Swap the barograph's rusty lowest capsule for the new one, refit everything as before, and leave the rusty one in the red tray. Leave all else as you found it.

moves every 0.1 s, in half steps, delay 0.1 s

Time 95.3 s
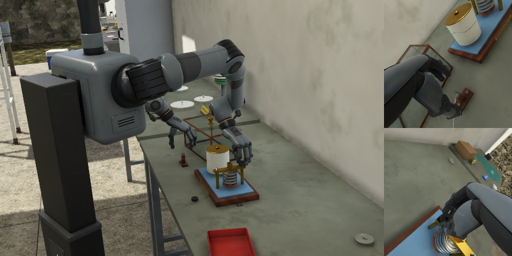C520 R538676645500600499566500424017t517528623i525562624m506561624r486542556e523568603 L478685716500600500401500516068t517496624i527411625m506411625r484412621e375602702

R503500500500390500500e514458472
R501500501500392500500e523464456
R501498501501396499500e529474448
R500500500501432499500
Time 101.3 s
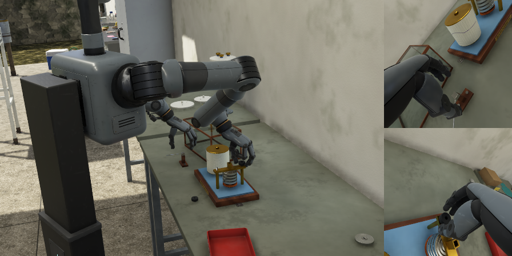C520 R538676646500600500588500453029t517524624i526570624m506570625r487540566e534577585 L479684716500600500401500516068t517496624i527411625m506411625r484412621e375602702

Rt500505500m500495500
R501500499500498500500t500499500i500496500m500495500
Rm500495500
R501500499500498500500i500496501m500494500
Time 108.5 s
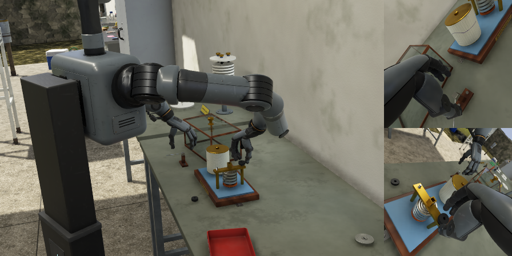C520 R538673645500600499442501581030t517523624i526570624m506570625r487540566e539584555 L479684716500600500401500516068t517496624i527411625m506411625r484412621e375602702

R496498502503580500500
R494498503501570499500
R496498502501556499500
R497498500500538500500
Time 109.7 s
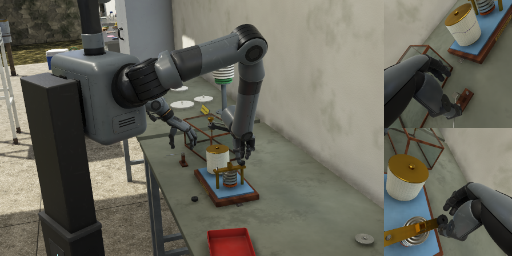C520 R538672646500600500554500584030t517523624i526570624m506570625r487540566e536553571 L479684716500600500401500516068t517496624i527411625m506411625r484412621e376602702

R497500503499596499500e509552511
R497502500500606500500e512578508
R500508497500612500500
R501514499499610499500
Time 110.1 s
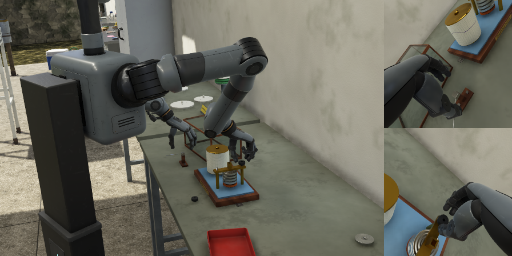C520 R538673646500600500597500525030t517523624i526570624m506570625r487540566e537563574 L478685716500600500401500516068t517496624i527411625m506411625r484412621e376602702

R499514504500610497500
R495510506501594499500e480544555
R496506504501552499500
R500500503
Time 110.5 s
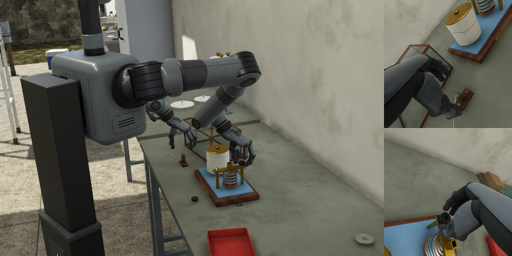C520 R538676646500600499589500455030t517523624i526570624m506570625r487540566e534574585 L478685716500600500401500516068t517496624i527411625m506411625r484412621e375602702

hold
hold
R503500500t500505500i500496500m500496500
R504500501500498500500m500495500
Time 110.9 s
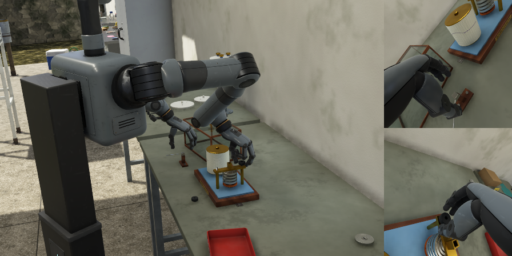C520 R538676645500600499588499453030t517523624i526570624m506570625r487540566e533575587 L479684716500600500401500516068t517496624i527411625m506411625r484412621e375602702

Rt500505500i500496500m500495500
R501498499501498501500t500499500i500496500m500495500
R501498499501498501500i500496500m500495500
R503500500500496500500i500495500m500495500
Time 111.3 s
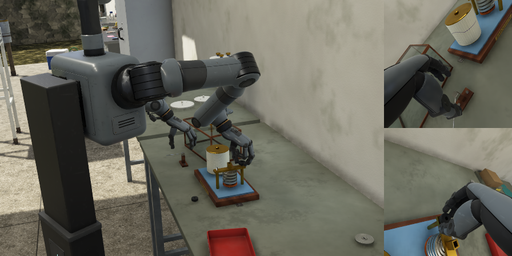C520 R538675646500600500589500454023t516525624i525565625m506564625r487540566e534574586 L478685716500600500401500516068t517496624i527411625m506411625r484412621e375602702

R500500500500494500500i500495500m500495500
R499500501500488500500i500495500m500495500
R499500501500474500500t501506499i500499499m500498499
R497500500500456500500t501515497i500496498m500496497r500500498
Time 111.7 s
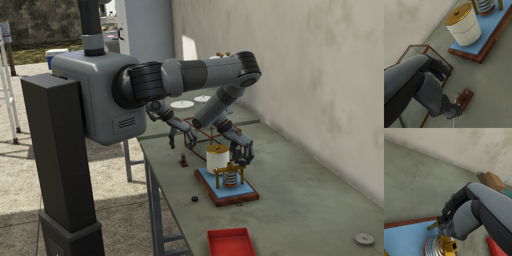C520 R539675646500600499592500461020t516523624i525561625m506560625r487540566e534574585 L479685716500600500401500516068t517496624i527411625m506411625r484412621e375602702

R499500501500428500500t502522494i499492496m500492495r500500497e513476465
R500500503500404500500t501522493i499490496m500490495
R499500501501392501500i499489497r500500497e521480424
R499500501501390501500i499490497r500500497e520492410
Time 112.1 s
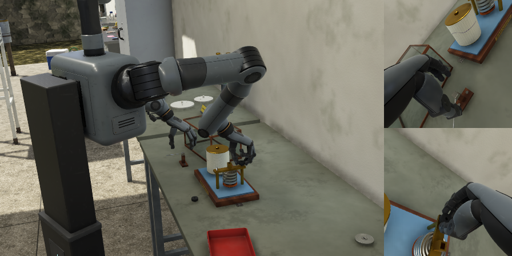C520 R538676646501600499598500520017t516527623i525561624m506560624r487540564e537569578 L478684716500600500401500516068t517496624i527411625m506411625r484412621e375602702

R499498501501388501500t502520494e514500407
R499498501501388501500r500500497
R499500501501388501500
R499500499500388500500
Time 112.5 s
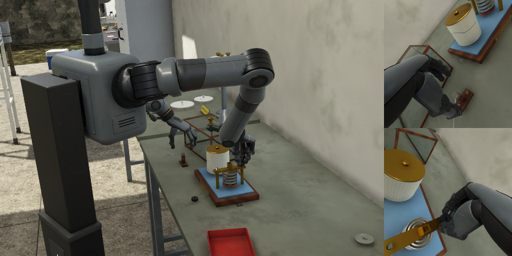C520 R538676646501600500550500587017t516527623i525561624m506560624r487540560e540568560 L479684716500600500401500516068t517496624i527411625m506411625r484412621e376602702

R500498500500390500500r500501498
R500500500500390503500e502518504
R499500499500388503500
R500500497499390501500r500501499
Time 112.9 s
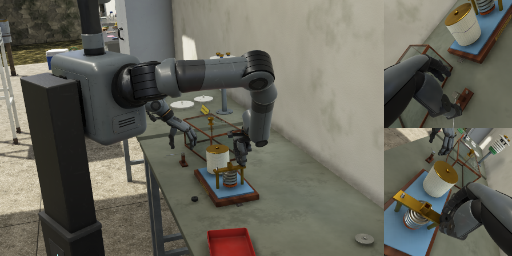C520 R538675646501600500467500594017t517527623i525561624m506560624r487541558e540569557 L478685716500600500401500516068t517496624i527411625m506411625r484412621e375602702

R501500499499390501500
R500500500499392501500
R501500499499390501500
R501500499500390500500e471526600
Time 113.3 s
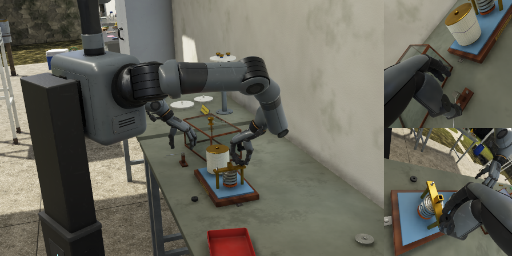C520 R537675645500600501408500538017t517527623i525561624m506560624r487542557e539576570 L478685716500600500401500516068t517496624i527411625m506411625r484412621e375602702

R501500499499392499500
R503500500499388499500
R503500500499388499500e457524574
R503500500499390499500
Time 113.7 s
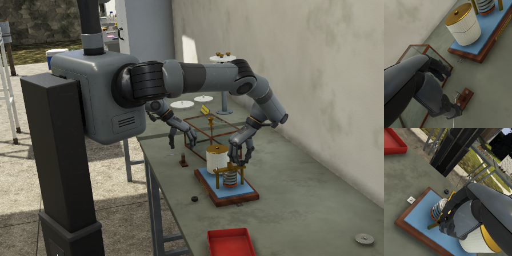C520 R537675645499600501410500456017t517527623i525561624m506560624r487542557e531581590 L478685716500600500401500516068t517496624i527411625m506411625r484412621e375602702

R503500500499392499500
R503500500499390499500
R503500500499388499500e486470525
R501500501500388500500
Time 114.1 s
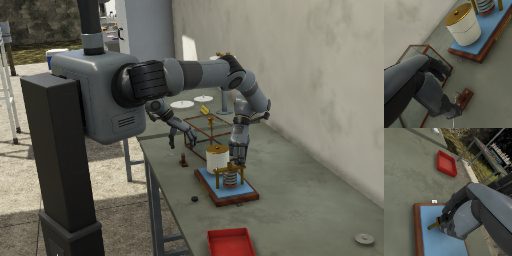C520 R538675645500600500472500404017t516527623i525561624m506560624r487542557e524580601 L478685716500600500401500516068t517496624i527411625m506411625r484412621e376602702

R503498503500390500500
R503498500500390500500
R501500501500392500500e505450491
R501500501499390499500
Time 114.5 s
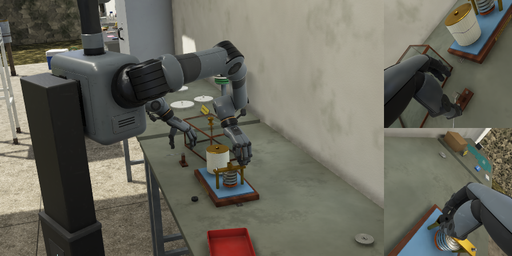C520 R538675645500600500553500415017t516527623i525561624m506560624r487542557e523569603 L478684716500600500401500516068t517496624i527411625m506411625r484412621e376602702

R501500501499390499500e510450477
R501498501500398500500e518460465
R500496500500436500500
R500494500
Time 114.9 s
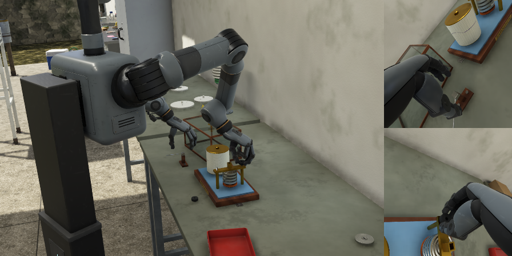C520 R539675646500600499597499477017t516527623i525561624m506560624r487542557e526559598 L478685716500600500401500516068t517496624i527411625m506411625r484412621e376602702

hold
hold
hold
hold
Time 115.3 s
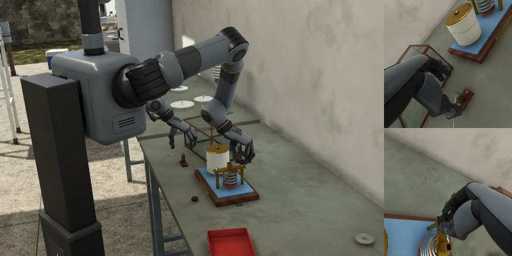C520 R539674646501600499598499480017t516527623i525561624m506560624r487542557e526557597 L479685716500600500401500516068t517496624i527411625m506411625r484412621e375602702

R501482493500508500500
R501468484500522500500
R499478469500548500500
R499498453500572500500
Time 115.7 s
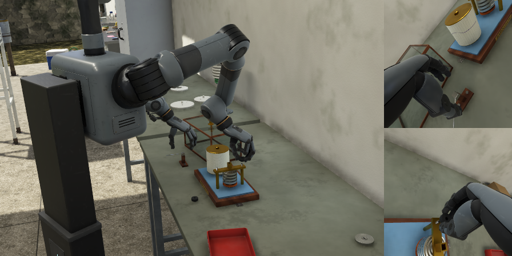C520 R539670643501600499595499468017t516527623i525561624m506560624r487542557e526555596 L479685716500600500401500516068t517496624i527411625m506411625r484412621e375602702

R500516443500586500500
R502526442500592500500
R500534441500592500500
R500538441500590500500
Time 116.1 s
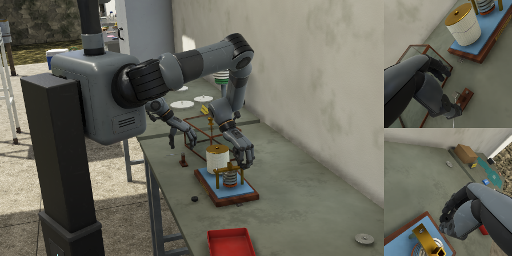C520 R538674631500600499556499417017t516527623i525561624m506560624r487542557e529562593 L479685716500600500401500516068t517496624i527411625m506411625r484412621e375602702

R500540438500592500500
R500542441501592501500
R500546441501592501500
R501548439500590500500
